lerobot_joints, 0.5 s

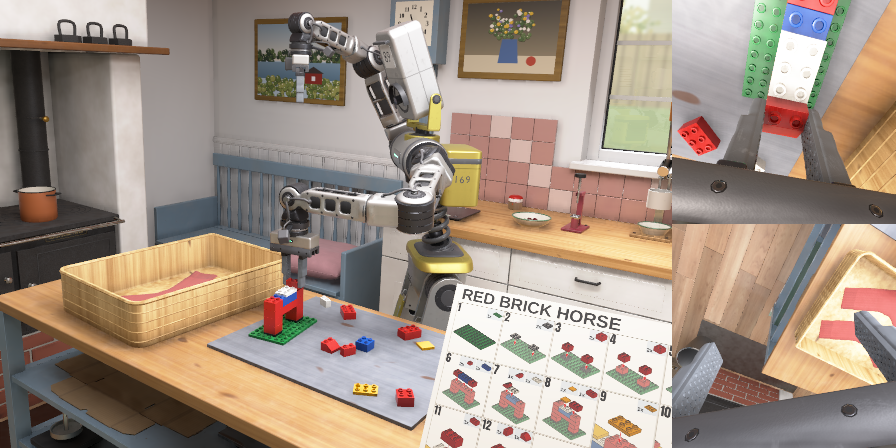R joints 156 4 -131 59 -21 106 -141, 398 -64 536, 0 0 -100, 0 100 0, 110. L joints 54 72 -57 105 79 -91 -90, 404 373 118, 0 1 -100, 86 -50 0, 30. Torso joints 466. Base. Camera 393 1793 618, -6 -97 -24, -100 5 3
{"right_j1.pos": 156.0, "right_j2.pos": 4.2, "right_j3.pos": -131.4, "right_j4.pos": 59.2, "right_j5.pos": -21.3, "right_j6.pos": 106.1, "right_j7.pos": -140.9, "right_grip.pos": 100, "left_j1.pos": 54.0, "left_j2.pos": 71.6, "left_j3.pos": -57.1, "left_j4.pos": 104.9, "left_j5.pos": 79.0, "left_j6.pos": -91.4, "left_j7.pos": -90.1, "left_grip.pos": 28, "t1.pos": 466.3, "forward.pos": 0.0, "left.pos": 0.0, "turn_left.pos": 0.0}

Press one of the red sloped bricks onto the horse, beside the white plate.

{"right_j1.pos": 155.9, "right_j2.pos": 4.1, "right_j3.pos": -131.4, "right_j4.pos": 59.0, "right_j5.pos": -21.3, "right_j6.pos": 106.2, "right_j7.pos": -140.9, "right_grip.pos": 100, "left_j1.pos": 53.5, "left_j2.pos": 71.5, "left_j3.pos": -57.2, "left_j4.pos": 104.9, "left_j5.pos": 78.9, "left_j6.pos": -90.7, "left_j7.pos": -90.0, "left_grip.pos": 1, "t1.pos": 465.6, "forward.pos": -0.2, "left.pos": -0.1, "turn_left.pos": 0.0}
